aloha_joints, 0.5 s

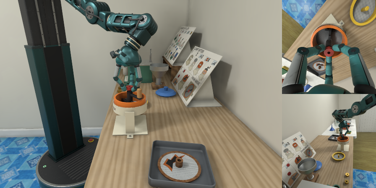R joints -3 54 33 -34 -109 -60, 596 -31 174, 0 0 -100, 52 85 0, 25, tips 0 -21 152, 18 10 151, -18 10 151. Torso joints 755. Base. Camera 1068 -533 412, -59 72 -36, 77 63 0
[-0.053, 0.934, 0.581, -0.593, -1.902, -1.052, 0.17, 0.000, -0.021, 0.152, 0.018, 0.010, 0.151, -0.018, 0.010, 0.151, 0.755, 0.000, 0.000, 0.000]

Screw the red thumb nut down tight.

[-0.075, 0.664, 1.128, -0.686, -1.633, -1.851, 0.26, 0.000, -0.028, 0.152, 0.024, 0.014, 0.152, -0.024, 0.014, 0.152, 0.755, 0.000, 0.000, 0.000]
